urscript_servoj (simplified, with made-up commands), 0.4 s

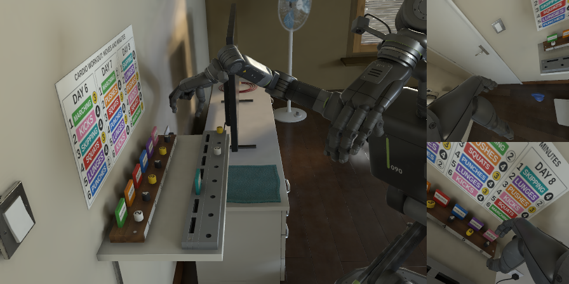R joints 136 88 -89 103 -120 84 -139, 495 -569 1008, 22 -17 -96, 81 -52 28, 59, tips 15 10 125, 24 84 125, 6 84 126, -10 40 66, -22 39 59. L joints 154 27 -88 80 99 -99 53, 508 112 1179, 0 0 -100, -100 0 0, 96, tips 15 12 123, 21 -106 124, 4 -106 125, -13 -107 122, -28 -104 102. Torso joints 129. Base. Camera 1011 503 1501, -44 -77 -46, -85 52 -7
right: servoj([2.3771, 1.5369, -1.5545, 1.7949, -2.0964, 1.4585, -2.4335])
right: rq_move(98)
right: set_thumb([0.015, 0.010, 0.125])
right: set_index([0.024, 0.084, 0.125])
right: set_middle([0.006, 0.084, 0.126])
right: set_ring([-0.010, 0.040, 0.066])
right: set_little([-0.022, 0.039, 0.059])
left: servoj([2.6793, 0.4792, -1.5400, 1.3935, 1.7336, -1.7287, 0.9312])
left: rq_move(0)
left: set_thumb([0.015, 0.012, 0.123])
left: set_index([0.021, -0.106, 0.124])
left: set_middle([0.004, -0.106, 0.125])
left: set_ring([-0.013, -0.107, 0.122])
left: set_little([-0.028, -0.104, 0.102])
set_torso([0.129])
set_base([0.000, 0.000, 0.0000])

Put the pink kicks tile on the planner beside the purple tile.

right: servoj([2.3875, 1.5558, -1.5312, 1.8575, -2.0817, 1.5136, -2.4117])
right: rq_move(97)
right: set_index([0.024, 0.083, 0.125])
right: set_little([-0.021, 0.039, 0.059])
set_base([0.000, 0.000, -0.0001])
